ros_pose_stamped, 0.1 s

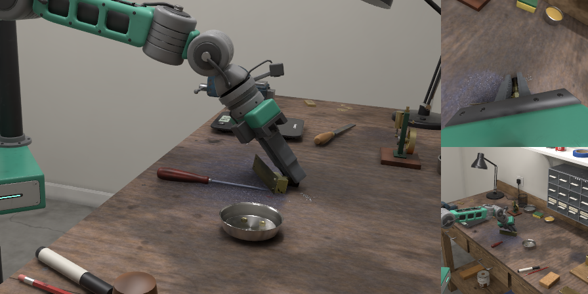R 544 551 23, 36 50 -79, 93 -16 33, 16. Camera 1207 6 338, -82 48 -31, 49 87 6
pose: {position: {x: 0.5438, y: 0.5506, z: 0.0234}, orientation: {x: -0.689, y: -0.646, z: -0.322, w: 0.062}}
gripper: {position: 0.0163}

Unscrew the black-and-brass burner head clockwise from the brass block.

pose: {position: {x: 0.5422, y: 0.5503, z: 0.0233}, orientation: {x: -0.681, y: -0.650, z: -0.334, w: 0.042}}
gripper: {position: 0.0313}
